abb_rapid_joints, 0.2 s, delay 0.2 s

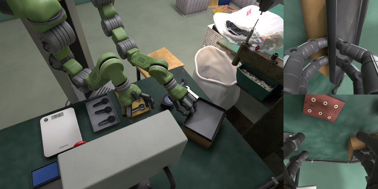R joints 16 -24 78 88 62 -147 -24, 497 -308 135, 49 -10 -86, 33 94 9, 86, tips 19 -51 147, 18 51 147, -18 51 147, -18 -51 147. L joints -37 27 30 55 144 74 -1, 696 -188 79, 75 -26 -61, 58 -18 79, 1, tips 18 8 145, 18 -9 145, -18 -9 146, -18 10 145. Torso joints 390. Camera 647 -674 795, -23 56 -80, 94 35 -2
T_ROB_R: MoveAbsJ [16.3,-24.1,78.3,88.1,61.9,-146.7,-24.4], vmax, fine, tool0;
T_ROB_R: g_MoveTo 85.8;
T_ROB_R: Set_thumb [18.6,-51.0,146.5];
T_ROB_R: Set_index [18.4,50.8,146.6];
T_ROB_R: Set_middle [-18.4,50.6,147.0];
T_ROB_R: Set_ring [-18.4,-50.6,146.7];
T_ROB_L: MoveAbsJ [-36.8,27.3,30.3,55.2,143.7,73.6,-0.9], vmax, fine, tool0;
T_ROB_L: g_MoveTo 1.5;
T_ROB_L: Set_thumb [18.5,8.1,144.7];
T_ROB_L: Set_index [18.4,-9.4,145.4];
T_ROB_L: Set_middle [-18.4,-9.5,145.9];
T_ROB_L: Set_ring [-18.4,9.6,145.4];
Set_torso [390.2];

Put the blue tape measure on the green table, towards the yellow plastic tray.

T_ROB_R: MoveAbsJ [16.2,-23.9,78.2,88.0,61.9,-146.7,-24.4], vmax, fine, tool0;
T_ROB_R: g_MoveTo 86.0;
T_ROB_R: Set_index [18.4,51.6,146.4];
T_ROB_R: Set_middle [-18.4,51.2,146.8];
T_ROB_R: Set_ring [-18.4,-51.0,146.5];
T_ROB_L: MoveAbsJ [-36.7,27.5,30.0,54.8,144.1,73.4,-0.8], vmax, fine, tool0;
T_ROB_L: g_MoveTo 7.0;
T_ROB_L: Set_thumb [18.5,9.7,144.8];
T_ROB_L: Set_index [18.4,-13.0,145.4];
T_ROB_L: Set_middle [-18.4,-13.2,145.9];
T_ROB_L: Set_ring [-18.4,12.8,145.4];
